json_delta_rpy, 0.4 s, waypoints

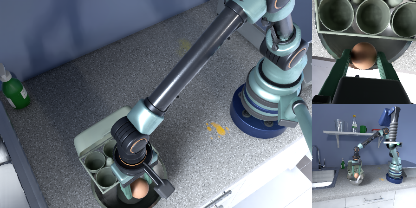R 280 337 121, -1 -1 -100, -64 -77 1, 43. Camera 188 562 786, 13 -55 -82, -98 -22 0

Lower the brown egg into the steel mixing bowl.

{"arm": {"position": {"x": 4.9, "y": -4.8, "z": -45.2}, "rotation": {"roll": 0.2, "pitch": -0.1, "yaw": 0.4}, "grip": 0.47}}
